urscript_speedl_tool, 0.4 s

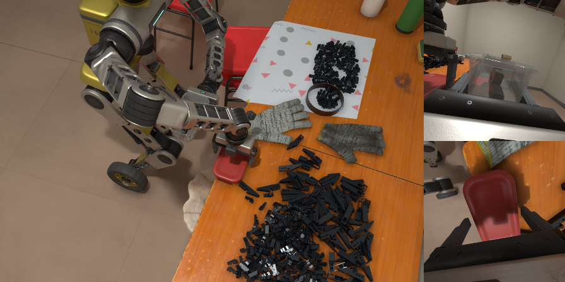R 96 1124 622, 2 100 3, 93 0 -36, 110. L -44 1064 727, -36 -21 -91, -93 1 36, 76. Camera 1909, 2 86 51, 100 -2 0

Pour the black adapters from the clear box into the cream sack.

speedl(in_tool([0.017, -0.061, -0.248, 0.02, 0.32, 0.00]), a=5) # right
rq_move(0) # right
speedl(in_tool([0.000, 0.000, 0.000, 0.00, 0.00, 0.00]), a=5) # left
rq_move(115) # left
